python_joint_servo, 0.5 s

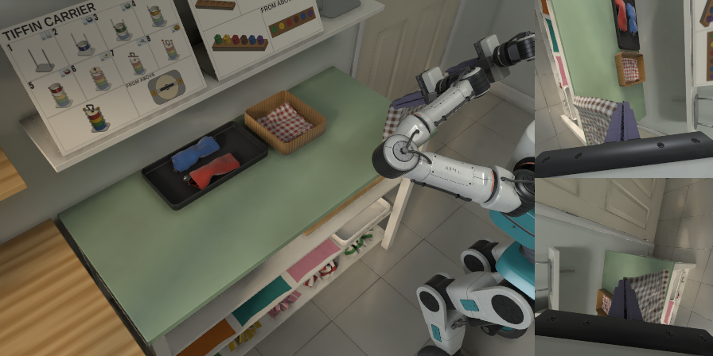R joints 103 37 -76 127 65 -97 -9, 492 -103 1064, 72 6 -69, -69 -5 -73, 2. L joints 109 47 -78 131 70 -98 -6, 476 174 1075, 72 5 -69, 69 5 72, 2. Torso joints 291. Base. Camera -160 1140 1942, 54 -41 -74, -60 -80 0
right.servo_j([1.792, 0.642, -1.320, 2.208, 1.127, -1.687, -0.150])
right.gripper.move(0.002)
left.servo_j([1.901, 0.819, -1.364, 2.292, 1.224, -1.718, -0.102])
left.gripper.move(0.002)
torso.move(0.291)
base.move(0.000, 0.000, 0.000)

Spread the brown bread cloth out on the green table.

right.servo_j([1.847, 0.643, -1.291, 2.317, 1.200, -1.760, -0.050])
right.gripper.move(0.001)
left.servo_j([1.973, 0.817, -1.325, 2.400, 1.321, -1.785, 0.002])
left.gripper.move(0.000)
